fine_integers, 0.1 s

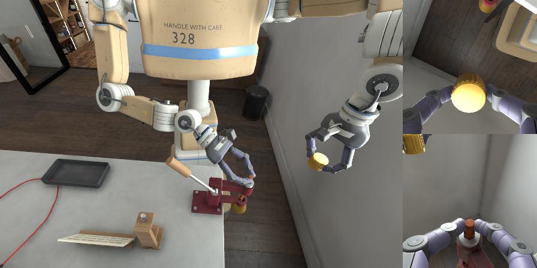R 463 102 181, 58 70 -43, 77 -64 0, 6, tips 0 -12 145, 0 11 146. L 466 280 244, 0 0 -100, -94 -35 0, 31, tips 0 23 145, 0 -24 146. Base. Camera 724 -80 619, -71 11 -70, 11 99 4
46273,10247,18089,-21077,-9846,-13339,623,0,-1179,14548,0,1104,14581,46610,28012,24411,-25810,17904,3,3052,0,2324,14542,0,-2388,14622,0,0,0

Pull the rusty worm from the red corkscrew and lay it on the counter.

46331,10217,20941,-21073,-9834,-13341,0,0,19,14007,0,-611,13747,46601,28010,24459,-25812,17905,-3,1601,0,-839,12964,0,2212,12001,20,12,-1
